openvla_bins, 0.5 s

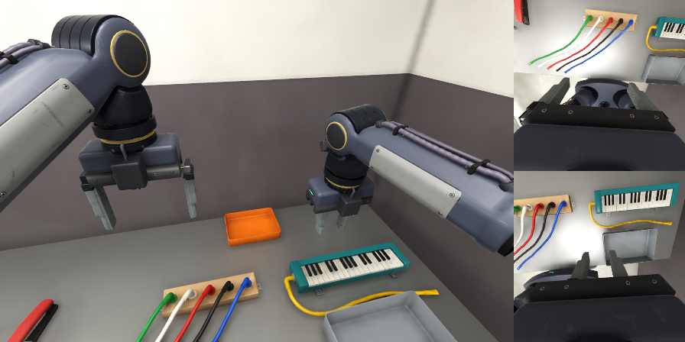R 155 114 507, 2 79 61, 98 -15 16, 37. L -160 66 372, 0 85 52, 98 -11 19, 110. Base. Camera 1628, 0 -85 -52

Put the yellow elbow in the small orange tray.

112 188 192 154 130 124 55 128 128 128 128 128 128 255 128 128 128
